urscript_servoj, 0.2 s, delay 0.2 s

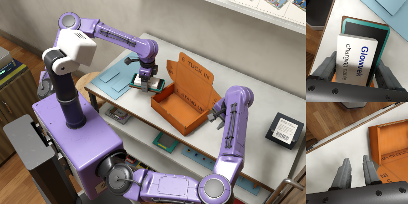R joints 119 58 74 95 -27 -109 69, 512 -252 172, -1 26 -97, -4 96 26, 28. L joints 127 38 61 107 -35 -94 31, 467 138 112, 0 0 -100, 83 56 0, 78. Torso joints 664. Base. Camera -122 -623 1131, 40 49 -77, 77 -63 0
servoj([2.0809, 1.0111, 1.2956, 1.6569, -0.4666, -1.8953, 1.2048]) # right
rq_move(179) # right
servoj([2.2152, 0.6695, 1.0622, 1.8678, -0.6184, -1.6430, 0.5434]) # left
rq_move(45) # left
set_torso([0.664])
set_base([0.000, 0.000, 0.0000])

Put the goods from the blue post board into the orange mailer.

servoj([2.0804, 1.0129, 1.2958, 1.6592, -0.4675, -1.8938, 1.2043]) # right
servoj([2.0814, 0.4336, 1.1944, 1.6697, -0.6192, -1.6717, 0.3053]) # left
rq_move(51) # left
set_base([0.000, 0.000, 0.0001])
